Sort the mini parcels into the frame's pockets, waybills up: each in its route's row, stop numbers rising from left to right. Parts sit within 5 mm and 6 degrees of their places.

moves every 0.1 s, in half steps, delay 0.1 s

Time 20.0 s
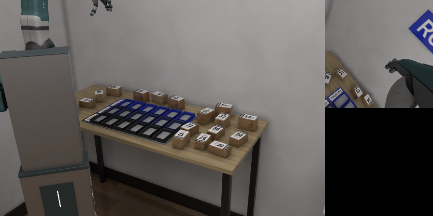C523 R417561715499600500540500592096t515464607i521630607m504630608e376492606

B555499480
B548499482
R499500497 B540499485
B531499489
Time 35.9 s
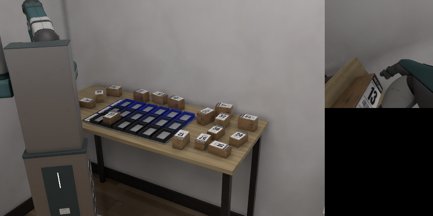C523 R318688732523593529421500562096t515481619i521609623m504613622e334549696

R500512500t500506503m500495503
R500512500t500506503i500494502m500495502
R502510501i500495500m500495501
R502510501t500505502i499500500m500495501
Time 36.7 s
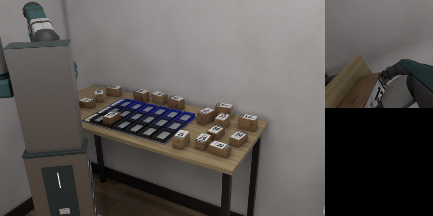C523 R318692732523593529421500562096t514486622i521605625m504599625e333554697

Rt501502501m500495500
Rt501506502i500498501m501500500
Rt501512504i500494502m500499501
Rt501518505i500490503m500496501
Rt502519504i500489503m500494500
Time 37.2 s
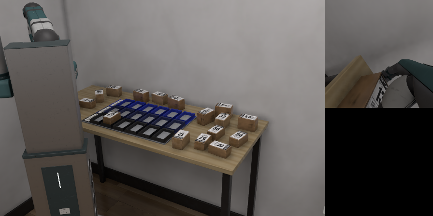C523 R318692732523593529421500562096t513487623i521604625m504598626e333554697

Ri500489503
R501506503491514509500i500489503m500494500
R502510505480532519500
R504510509474546527500
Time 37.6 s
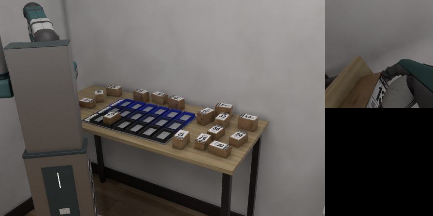C523 R318693732520596522428499569096t512489623i521604625m504598625e334554698

R507508508474554531500
R510506508477556533500t506516504
R509506505479556534500
R509506505483556534500
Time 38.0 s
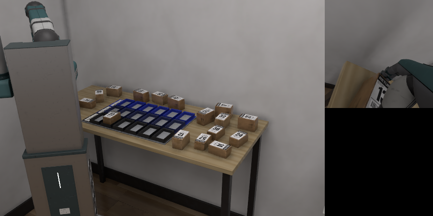C523 R318693733502600501458500591096t512488623i522603625m504598625e336553698

R510506503488554534500
R508500502494536524500
R504492500498516512500
R504472500
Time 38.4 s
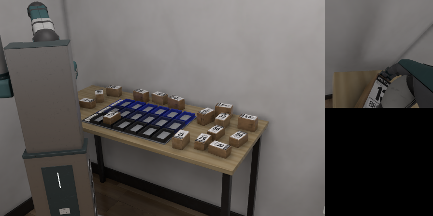C523 R318692733484599497483500598096t516489623i522603625m503598625e338553699

R507448499500502500500
R536430493500506500500
R570424486501512498500t500517504i499491502
R598440479500516496500
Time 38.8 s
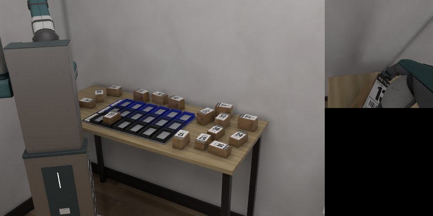C523 R325680732485599498487500599096t516489623i521603625m504598626e344541696

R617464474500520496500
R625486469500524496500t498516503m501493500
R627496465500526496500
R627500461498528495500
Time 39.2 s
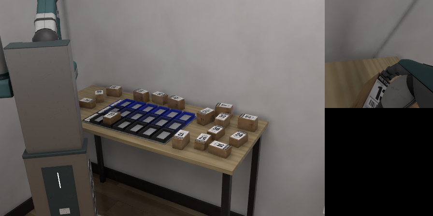C523 R349675726487599501503499600095t515490624i521602625m504599625e359535697

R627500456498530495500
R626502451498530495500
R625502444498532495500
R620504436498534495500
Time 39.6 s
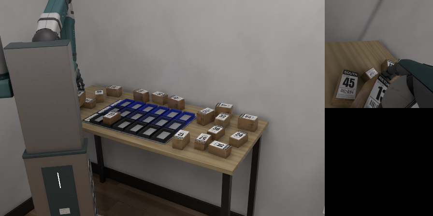C523 R374675716490599503525500597095t515490624i521602625m504599625e377536698

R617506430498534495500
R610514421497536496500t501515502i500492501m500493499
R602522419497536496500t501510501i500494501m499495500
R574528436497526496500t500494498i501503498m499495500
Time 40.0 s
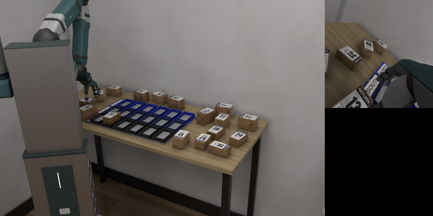C523 R395677701493600504548500588066t515509627i520591628m504589625e398540695

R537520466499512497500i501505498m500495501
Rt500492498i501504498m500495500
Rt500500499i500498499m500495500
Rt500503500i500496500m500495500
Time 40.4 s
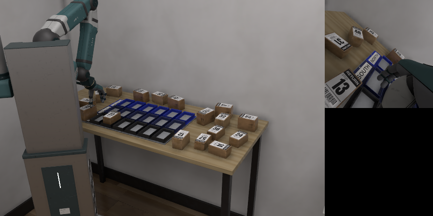C523 R400680697494600504552500585072t515501625i521594625m504583625e404544694

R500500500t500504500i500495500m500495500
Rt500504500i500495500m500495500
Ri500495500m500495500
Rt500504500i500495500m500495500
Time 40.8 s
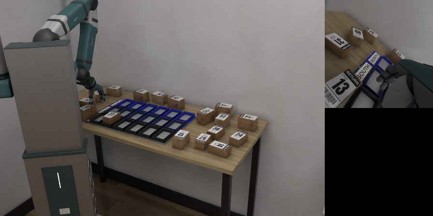C523 R400680697494600504552500585061t515506625i521587625m504577625e404544694

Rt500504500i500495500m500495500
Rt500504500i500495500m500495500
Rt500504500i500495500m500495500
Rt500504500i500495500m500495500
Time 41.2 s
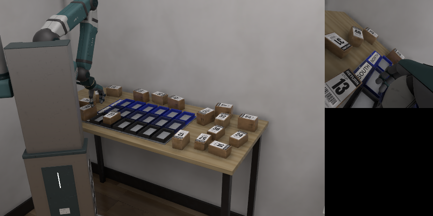C523 R400680697494600504552500585051t515510625i521581625m504570626e404544694

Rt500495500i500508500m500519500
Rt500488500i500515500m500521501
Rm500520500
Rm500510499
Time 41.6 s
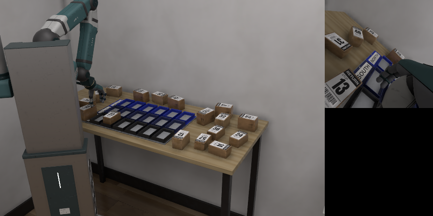C523 R400680697494600504552500585074t515502625i521593626m504589626e404544694

hold
hold
R483498506498502508500t500497500i500503500m500504500
R462498515498504515500t500487498i500514498m500515499
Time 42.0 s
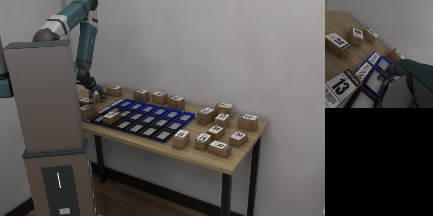C523 R399680697492600503553501585081t515499625i521595625m504595625e403543694

R443500525496506523500t500482494i500519494m500520495
R431504530493508526500t500484494i500514494
R438512525492508523500i500507496
R456516517494506515500t501497498i500504497
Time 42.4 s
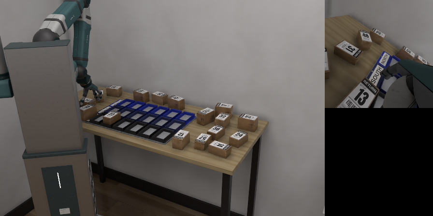C523 R386681702477597500556513582096t515480619i521611622m504614621e391541697

R477514508i500504497
Rt500500499i500503497
R497500501i500503497
Ri500503497
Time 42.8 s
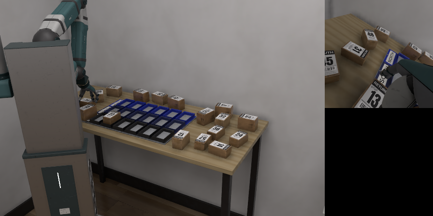C523 R383682703474596499556516581096t515480618i521611622m504615621e389542699

R499500502500500500500i500504497
Ri501504497
R500502500i501504497
R501506498i500504497
R501510498i500504497
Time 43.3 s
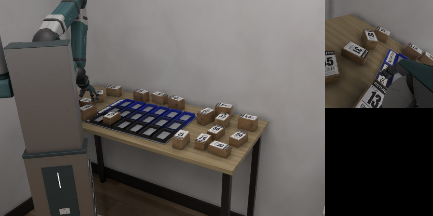C523 R383683703474596499556516581096t515480618i521611622m504615621e389543699

R500512500i500504497
R500512500i500504497
R500512500i500504497
R500512500i500504497
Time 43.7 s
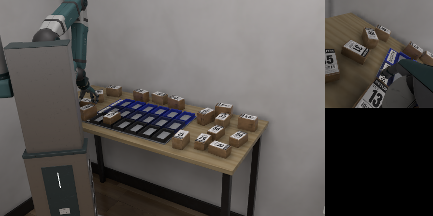C523 R383685703474596499556516581096t515480618i521611622m504615621e389545700

R502512501i501504497
R503512499500502500500i501504497
R501512498i500504497
R499512497i500504497
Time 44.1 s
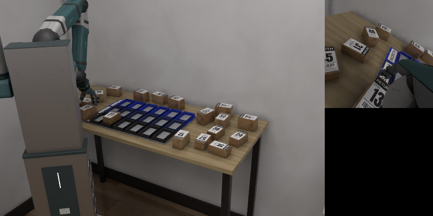C523 R383688703473596499557516581096t515480618i521611622m504615621e390548701

R500510500i500504497
R502510501i500504497
R502512501i500504497
R501512498i500504497
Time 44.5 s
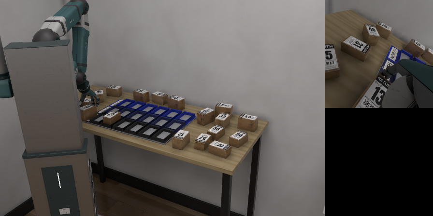C523 R383690703473596499557516581096t515480618i521611622m504615621e390551702

R500512500i501504497
R500508500i501504497
Ri500503497
R500502500i500503497
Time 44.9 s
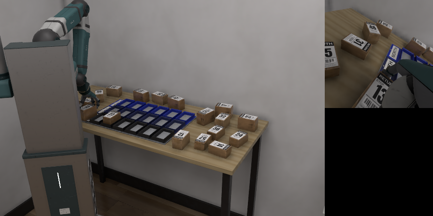C523 R383692703473596499557516581096t515480618i521611622m504615621e390553702

Ri500503497
Ri500504497
Rt500504503i500491503m500495503
hold
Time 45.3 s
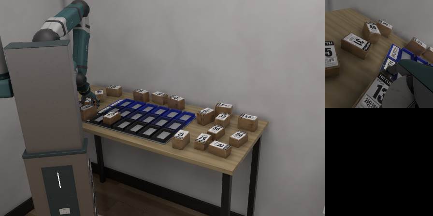C523 R383692703473596499557516581096t515480618i521610622m504614621e390553702

Ri501498501m500495503
Rt500501500m500495502
Rt500500499m500495502
Rt500499499m500495501
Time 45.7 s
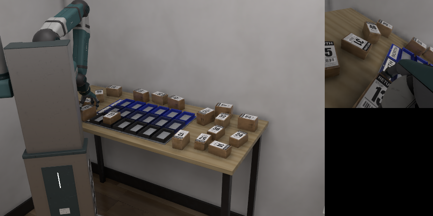C523 R383692703473596499557516581096t515482620i521604625m504608624e390553702

Rm500496501
Rt500498499m500495500
Rm500495500
Rm500495500
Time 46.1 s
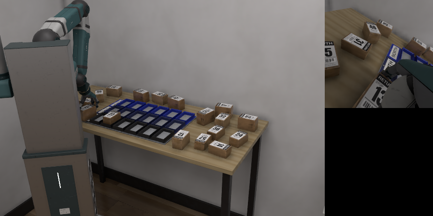C523 R383692703473596499557516581096t515481619i522605624m504601625e390553702

Rt500499500m500495500
Rt500499500m500495500
Rm500495500
Rm500495500
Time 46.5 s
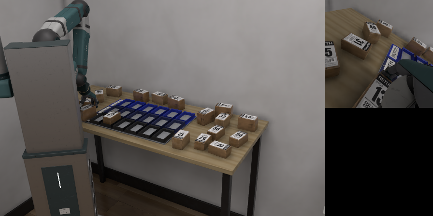C523 R383692703473596499557516581096t515479619i522605624m504595625e390553702

Rm500495500
Rm500495500
Rt500505502i500497501m500499500
Rt500511504i499493502m500498500
